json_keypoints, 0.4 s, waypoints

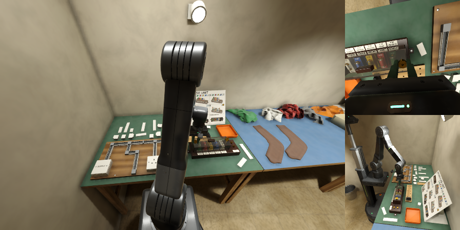R 399 -191 110, 0 0 -100, 6 100 0, 21. Base. Camera -83 -7 704, 79 -6 -61, -7 -100 0
{"arm": {"points": [399.6, -191.1, 230.1, 398.2, -211.3, 110.0, 400.5, -170.0, 110.1]}, "base": [0.0, 0.0, 0.000]}

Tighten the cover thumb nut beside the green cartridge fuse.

{"arm": {"points": [400.3, -190.4, 230.5, 413.1, -214.8, 110.4, 386.4, -165.2, 110.6]}, "base": [0.1, 0.1, 0.000]}
